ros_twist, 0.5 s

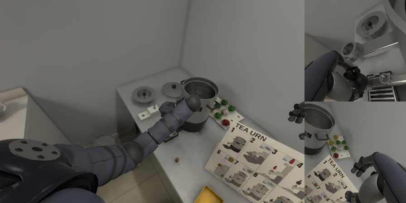R 501 -200 452, 0 0 -100, 98 18 0, 41, tips 15 19 124, 23 75 126, 6 74 126, -10 40 66, -22 39 60. L 572 201 167, 1 4 -100, -18 -98 -4, 29, tips 15 -26 124, 24 -70 126, 7 -70 125, -10 -43 56, -22 -42 51. Base. Camera 120 41 762, 61 35 -71, 50 -87 0

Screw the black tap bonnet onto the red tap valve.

right_twist: {linear: {x: 0.000, y: 0.000, z: 0.000}, angular: {x: 0.00, y: 0.00, z: 0.00}}
right_gripper: {position: 0.041}
right_thumb: {thumb_x: 0.000, thumb_y: 0.000, thumb_z: 0.000}
right_index: {index_x: 0.000, index_y: 0.000, index_z: 0.000}
right_middle: {middle_x: 0.000, middle_y: 0.000, middle_z: 0.000}
right_ring: {ring_x: 0.000, ring_y: 0.000, ring_z: 0.000}
right_little: {little_x: 0.000, little_y: 0.000, little_z: 0.000}
left_twist: {linear: {x: 0.001, y: 0.000, z: -0.013}, angular: {x: 0.00, y: 0.00, z: 0.00}}
left_gripper: {position: 0.014}
left_thumb: {thumb_x: 0.000, thumb_y: 0.000, thumb_z: 0.000}
left_index: {index_x: 0.000, index_y: 0.000, index_z: 0.000}
left_middle: {middle_x: 0.000, middle_y: 0.000, middle_z: 0.000}
left_ring: {ring_x: 0.000, ring_y: 0.000, ring_z: 0.000}
left_little: {little_x: 0.000, little_y: 0.000, little_z: 0.000}
cmd_vel: {linear: {x: 0.000, y: 0.000}, angular: {z: 0.000}}
